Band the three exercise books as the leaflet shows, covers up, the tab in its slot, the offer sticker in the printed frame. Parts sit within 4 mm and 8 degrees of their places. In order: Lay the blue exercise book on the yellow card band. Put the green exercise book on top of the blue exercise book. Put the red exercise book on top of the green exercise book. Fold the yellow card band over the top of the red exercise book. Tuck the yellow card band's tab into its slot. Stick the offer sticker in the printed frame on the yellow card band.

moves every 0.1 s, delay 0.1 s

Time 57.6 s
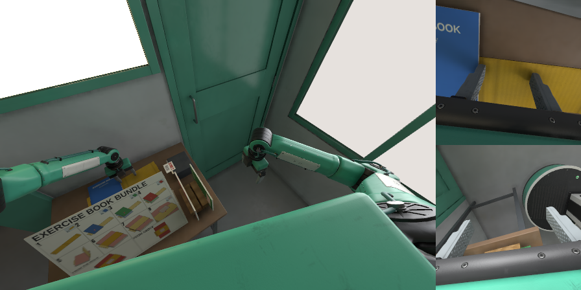C551 R538655337500600500542500409110e623612303 L372694348499600499580501561067e362582275 E485550

hold
hold
hold
hold
L499499496500496500503
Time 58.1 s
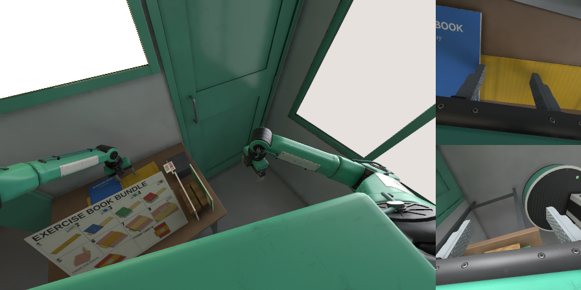C551 R538655337500600500542500409110e623612303 L372692348499600499580502560067e361581275 E485550

L496499492499491501510
L493499486499486501500
L491499483499483501507
L489499481499481501500
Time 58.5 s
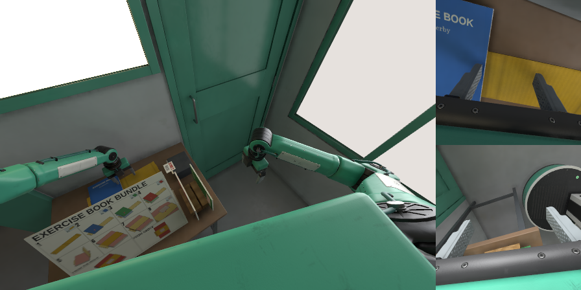C551 R538655337500600500542500409110e623612303 L371692346498600498572503569077e360581273 E485550

L489500481499481501508e493496490
L489500481499480501500e493496490
L490500482499481501504e494497491
L492502484499484500500
